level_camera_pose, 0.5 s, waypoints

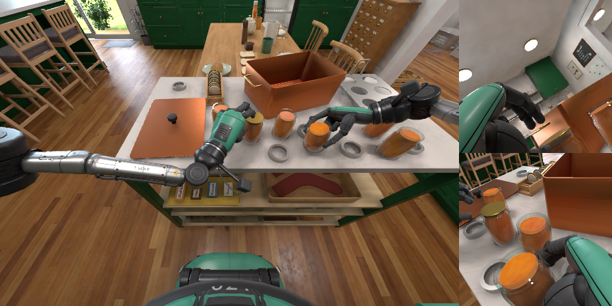R 271 344 330, -61 71 -36, -47 4 88, 57, tips 14 10 124, 24 82 126, 6 84 125, -10 42 56, -22 41 51. L 52 300 347, 44 48 76, -24 88 -42, 28, tips 15 -25 125, 24 -68 126, 6 -68 125, -10 -40 66, -21 -39 59. Base. Head 0 43. Camera 416, 0 79 61, 100 0 0
R568586333439571464453504588057t500500500i500500500m500500500r500500500l500500500 L513575337544548576476588458028t500500500i500500500m500500500r500500500l500500500 B500500500 E500500

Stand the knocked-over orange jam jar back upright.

R567587333425550456450500586043t503537491i499480497m500481496 Li500501500m500501500
